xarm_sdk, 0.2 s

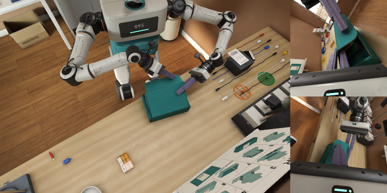R 403 110 172, 20 72 -67, 82 26 51, 0. L 481 124 134, 34 -88 -34, -68 3 -74, 10. Base. Camera 844 -153 929, -43 11 -90, 26 97 0
right.set_servo_cartesian([403.0, 109.6, 172.4, 142.5, -32.3, 129.8])
right.set_gripper_position(0)
left.set_servo_cartesian([481.1, 123.8, 133.7, -115.0, -35.8, -143.8])
left.set_gripper_position(65)
base.move(0.0, 0.0, 0.0)

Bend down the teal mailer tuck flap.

right.set_servo_cartesian([411.6, 106.9, 142.5, 143.4, -32.2, 129.4])
left.set_servo_cartesian([482.5, 124.0, 136.7, -114.5, -36.7, -143.8])
left.set_gripper_position(2)
base.move(-0.1, 0.0, 0.0)
